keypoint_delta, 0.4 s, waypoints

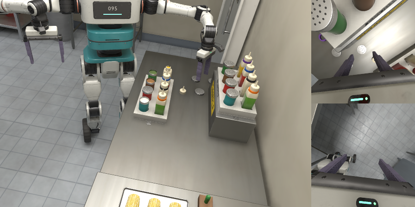R -450 723 1081, 0 100 0, -97 0 -26, 128. L 354 810 1198, 7 100 -5, -62 0 -78, 75. Base. Camera 1780, 7 66 75, 99 -11 0

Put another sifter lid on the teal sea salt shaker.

R500500500500500500500500500 L505575499550499487480499521 B500500500
